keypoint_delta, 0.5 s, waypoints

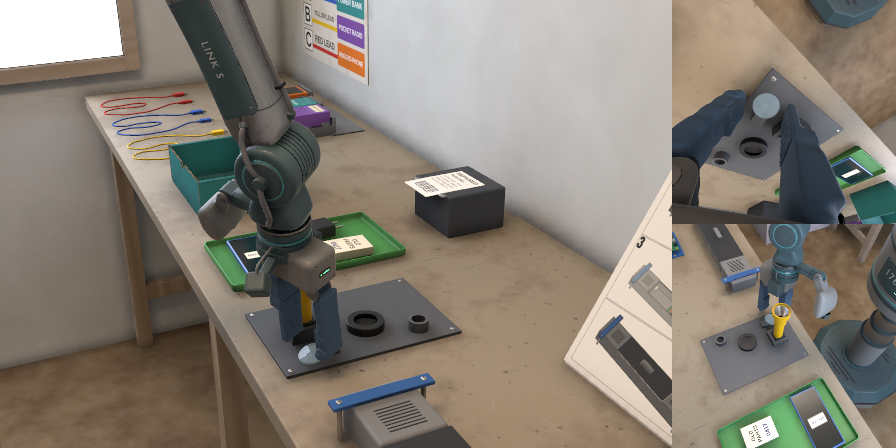R -65 547 905, 2 98 21, -75 -12 65, 48. Camera 590, -1 41 91, 100 2 0

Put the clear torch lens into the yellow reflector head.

R502524499
